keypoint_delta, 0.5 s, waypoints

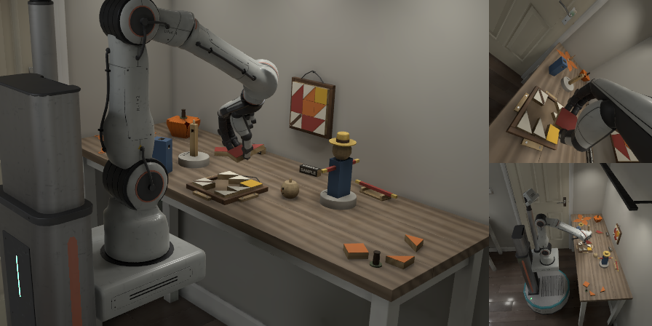R 1 557 1795, 17 95 25, -56 -12 82, 45, tips 22 33 177, 33 99 178, 9 99 178, -15 60 80, -31 59 73. Base. Camera 1499, 1 32 95, 100 -3 0

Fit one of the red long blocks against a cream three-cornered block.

R455564602461503461464517428t501511498i499494499m500494499r500500500l501500501 B500500500
